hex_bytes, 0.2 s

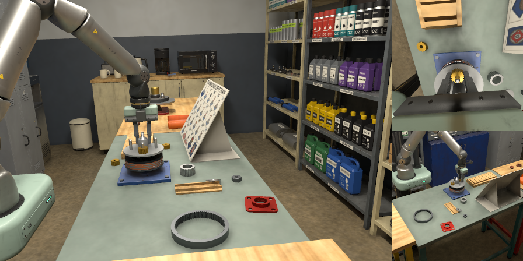R -194 317 1053, 0 100 0, 99 0 14, 29. Base. Camera 1247, -1 26 96, 100 3 0

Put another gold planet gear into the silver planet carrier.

800800800800800800A2F800800800
